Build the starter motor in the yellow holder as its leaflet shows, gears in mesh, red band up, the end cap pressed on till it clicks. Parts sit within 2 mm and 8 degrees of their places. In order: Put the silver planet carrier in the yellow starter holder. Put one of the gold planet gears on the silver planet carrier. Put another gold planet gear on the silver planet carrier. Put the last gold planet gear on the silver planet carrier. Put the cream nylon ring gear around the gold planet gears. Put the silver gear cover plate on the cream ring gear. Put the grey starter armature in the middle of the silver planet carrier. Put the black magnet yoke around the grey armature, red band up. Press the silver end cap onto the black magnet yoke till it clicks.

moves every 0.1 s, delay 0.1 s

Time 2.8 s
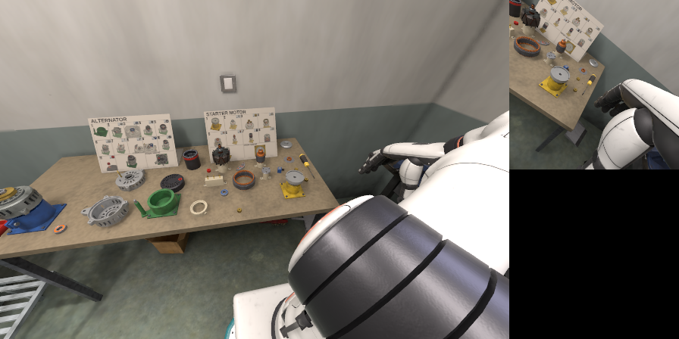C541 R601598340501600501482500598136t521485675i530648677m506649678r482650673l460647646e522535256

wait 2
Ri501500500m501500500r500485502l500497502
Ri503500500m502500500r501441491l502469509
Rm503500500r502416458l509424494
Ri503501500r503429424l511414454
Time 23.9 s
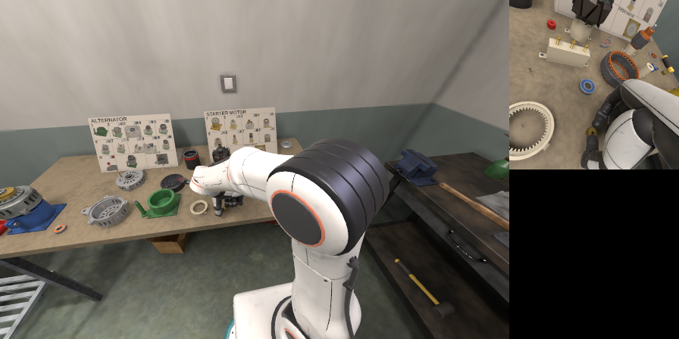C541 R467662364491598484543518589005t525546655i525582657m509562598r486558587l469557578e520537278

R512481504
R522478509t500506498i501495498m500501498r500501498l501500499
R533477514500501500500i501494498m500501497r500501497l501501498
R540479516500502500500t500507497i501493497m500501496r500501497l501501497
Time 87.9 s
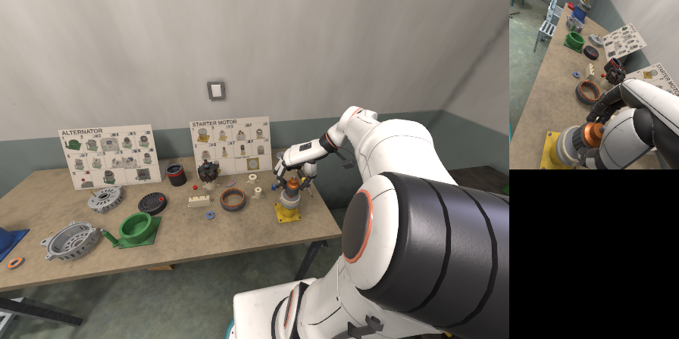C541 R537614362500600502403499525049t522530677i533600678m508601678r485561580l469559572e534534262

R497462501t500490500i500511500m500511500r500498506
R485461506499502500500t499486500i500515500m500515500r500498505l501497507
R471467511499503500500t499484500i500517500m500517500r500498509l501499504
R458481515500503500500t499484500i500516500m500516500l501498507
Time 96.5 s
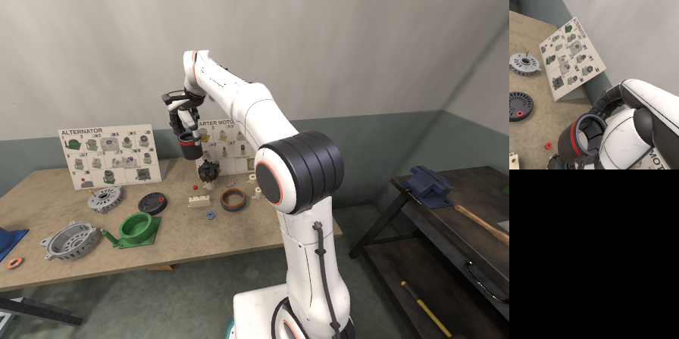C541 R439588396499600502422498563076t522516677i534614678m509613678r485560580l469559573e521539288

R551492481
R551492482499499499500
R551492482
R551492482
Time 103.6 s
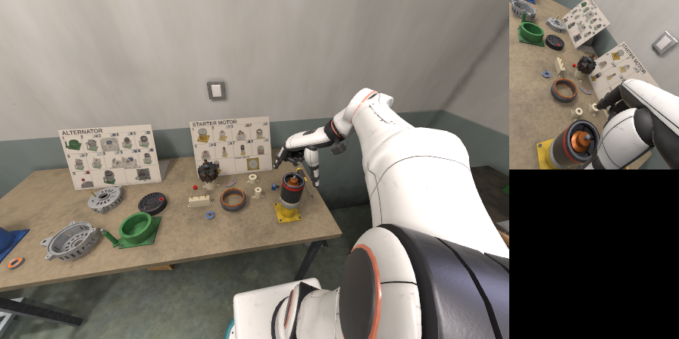C541 R537604362500600500420500560098t522485675i522645677m509562608r486557594l470556585e529535251

R501499501t500502501i499497501
R501499507500502500500t500508501i499492500
R502498517500504500500t500513501i500489500
R502498530499506499500t500513501i500490500
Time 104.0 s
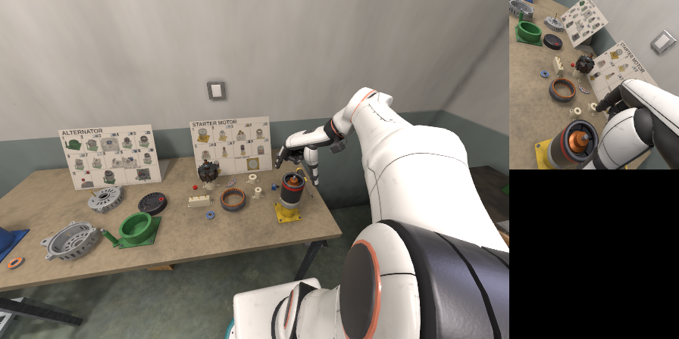C541 R538603368500600500423500563084t522493676i522634678m509562606r486557594l470556585e530535253

R503499541499508499500i500490500
R504505546500509499500i500488500
R504512547500510499500t500502498i500489500
R503519546501510499500t500508500i500489500
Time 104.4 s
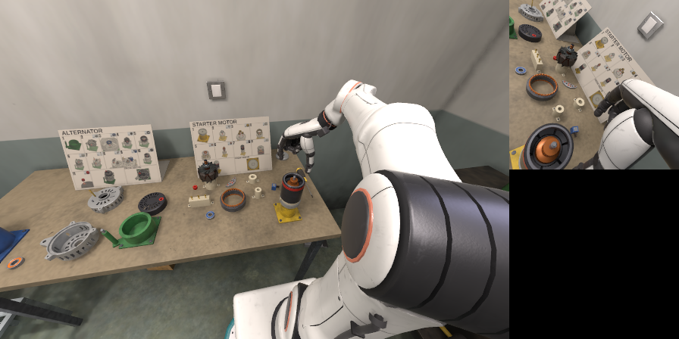C541 R539606384501600496431503572071t522500677i522622678m509562606r486557594l470556585e535534268

R503522545501509500500t500511500i500488495
R504524544501509499500t500511500i500489490
R504524544502509499500t499510500i501489482
R503525544502509499500t500510499i502489483
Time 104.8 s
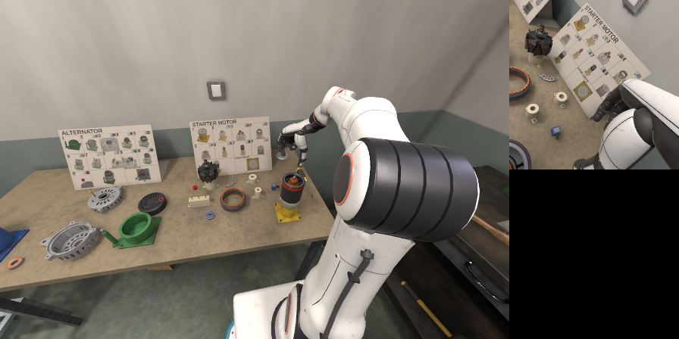C541 R540617406501600495442505582047t521515677i522604663m509562606r486557594l470556585e539537284

R504525544501510499500t500509495i502490489
R503524543501510499500t500510489i501497496
R503524544502509499500t501511481i501497500
R503524543502509499500t501511483i500497500
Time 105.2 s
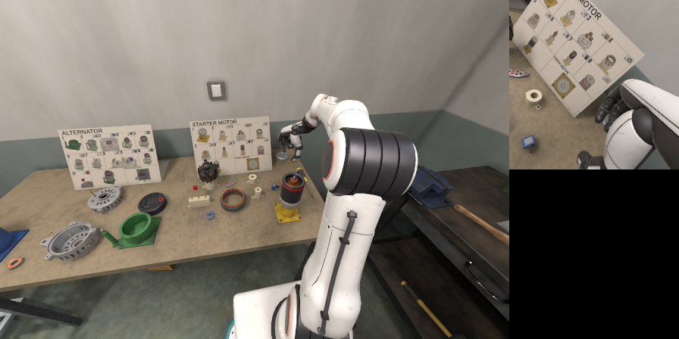C541 R542627423501600493453507588031t522528666i524598656m509562606r486557594l470556585e541543301

R503524544501509499500t502510489i500497500
R504524544501509498500t499500502i500497499
R504524544502509498500t499503502i501493497m500500497r500500497l500500497
R503524545502510499500t500499498i500500501m500499500r499500500l500499500
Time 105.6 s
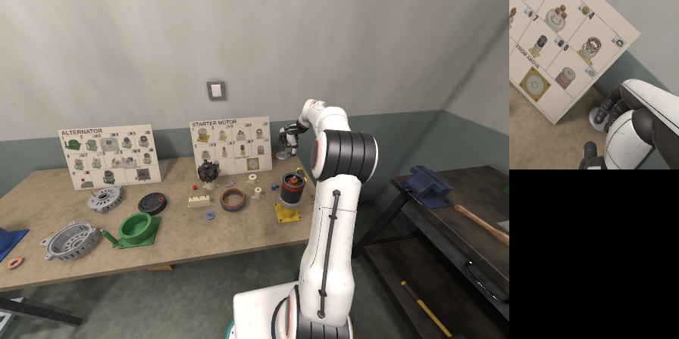C541 R543639444502600491467509594021t522535659i525591655m509562604r486557592l470556583e543554318

R503524544501510499500t501502496i499502501m500500501r500500501l500500501
R504523543501509499500i499504501
R503522540502508499500t501503499i500499499
R502517531502506499500i500500499
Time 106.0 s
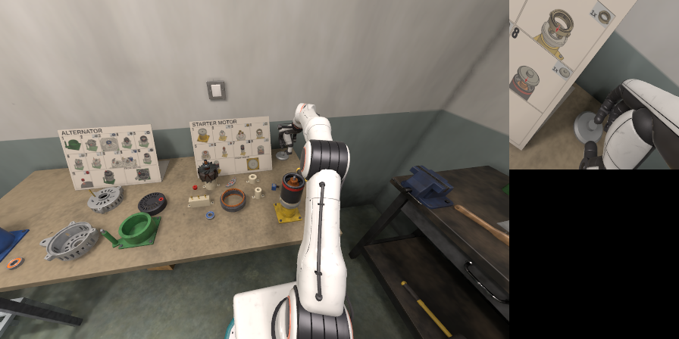C541 R544649462501599490479510597020t524537655i524594656m509562606r486557594l470556585e543571333

R501510520502504499500i500500501
R501503509502502499500i500501501
R501500502
hold
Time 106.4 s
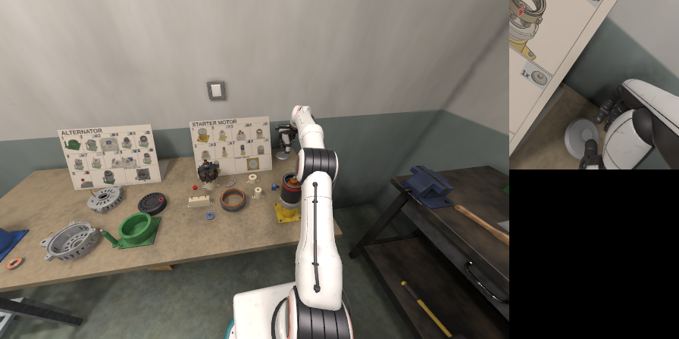C541 R545651466501600491482510598019t524538654i524595657m509562606r486557594l470556585e543577338

hold
R500503500
R500507500
R500513500
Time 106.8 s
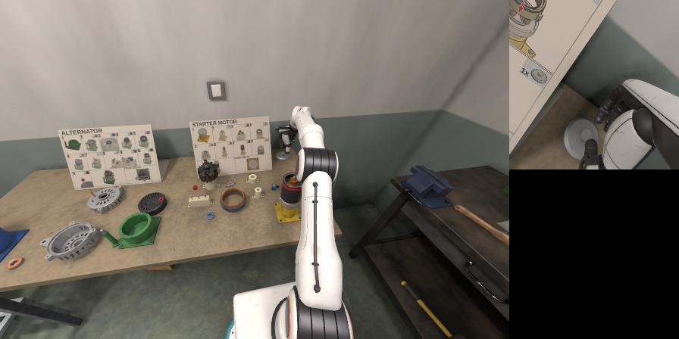C541 R545652466502600491482509598019t524538654i524595657m509562606r486557594l470556585e543577338

R500515500501501499500
R500514499
R500509499
hold
